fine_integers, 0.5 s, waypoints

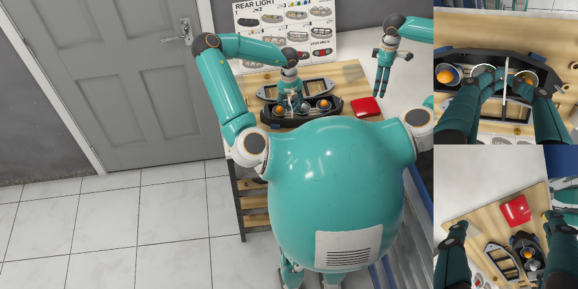R 404 -267 1026, 1 1 -100, -95 32 0, 126, tips 0 -75 145, 12 74 147, -12 74 147. L 373 57 968, -4 -6 -100, -3 100 -6, 0, tips 0 8 144, 12 -7 146, -12 -7 146. Base. Camera -637 251 2099, 61 7 -79, -5 -99 -12
40400,-26723,102582,-18253,25456,33,12610,0,-7501,14545,1152,7395,14699,-1151,7448,14661,37304,5724,96758,427,-31012,964,0,0,793,14449,1152,-702,14635,-1151,-740,14590,0,0,0

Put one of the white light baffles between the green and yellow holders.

40405,-26728,102572,-18253,25456,34,12610,0,-7554,14588,1151,7412,14723,-1152,7364,14723,37322,5832,96580,435,-31012,970,0,0,-931,13540,1151,1168,13654,-1151,783,13849,-1,3,2
